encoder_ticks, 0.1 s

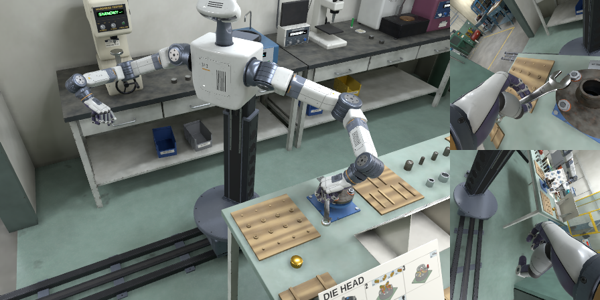R joints 17 65 -5 92 -74 99 76, 439 -421 993, 24 9 -97, -36 93 0, 22, tips 16 21 107, 17 72 108, 7 44 74, -10 40 66, -22 39 60. L joints -43 71 44 76 113 -91 -99, 307 611 942, 0 1 -100, -33 94 1, 15, tips 14 -33 124, 23 -62 125, 6 -63 126, -10 -43 56, -22 -42 51. Torso joints 750. Base. Camera 1307 775 1906, -67 -41 -61, -52 85 -1
2241,2792,1994,3096,1207,3180,2916,22,16,21,107,17,72,108,7,44,74,-10,40,66,-22,39,60,1554,2854,2543,2908,3336,1015,920,15,14,-33,124,23,-62,125,6,-63,126,-10,-43,56,-22,-42,51,750,0,0,2048

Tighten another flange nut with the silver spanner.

2240,2792,1995,3096,1207,3180,2916,22,16,22,107,17,73,108,7,44,74,-10,40,66,-21,39,60,1583,2872,2447,2898,3351,1035,842,0,16,-55,116,22,-52,122,6,-54,122,-10,-43,56,-21,-41,51,750,0,0,2048
